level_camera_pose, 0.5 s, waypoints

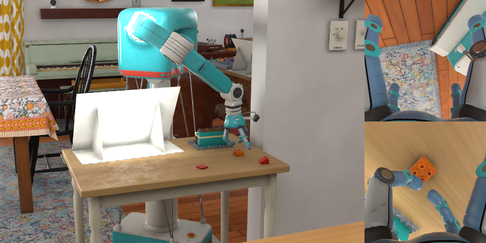R 214 548 1930, 12 99 6, -90 13 -41, 13, tips 0 -13 111, 94 0 110, 0 13 111, -92 0 112. L -104 864 2732, 5 100 -5, 83 -8 -55, 126, tips 0 73 123, 73 0 123, 0 -73 123, -73 0 123. Base. Camera 1339, 0 23 97, 100 0 0
R554637732512599506410513459013t500500500i500500500m500500500r500500500 L474716933505600495583492445126t500500500i500500500m500500500r500500500 B500500500

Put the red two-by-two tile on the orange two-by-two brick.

R545635723509600504412510454040t500486501i503500497m500513500r498500498 L474716933505600495583493445126
